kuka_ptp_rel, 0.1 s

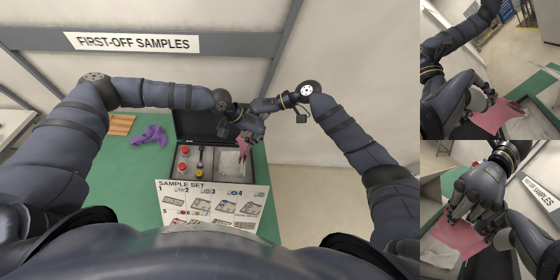R joints 48 41 -46 93 97 -71 -53, 522 -125 1166, 1 21 -98, 7 98 21, 0, tips 15 38 124, 26 48 125, 5 49 125, -10 43 56, -22 42 51. L joints 83 18 -99 99 98 -34 -22, 426 -126 1168, -2 -18 -98, 6 98 -18, 0, tips 12 -35 124, 24 -44 123, 8 -50 126, -10 -43 56, -22 -42 51. Torso joints 940. Base. Head 6 57. Camera 120 6 1638, 54 5 -84, 10 -100 0

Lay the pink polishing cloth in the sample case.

R: PTP_REL {A1 -1.37, A2 1.00, A3 0.50, A4 -1.38, A5 0.98, A6 0.01, A7 -3.00}
L: PTP_REL {A1 -0.79, A2 -2.90, A3 -0.91, A4 -3.01, A5 0.03, A6 0.65, A7 -0.58}
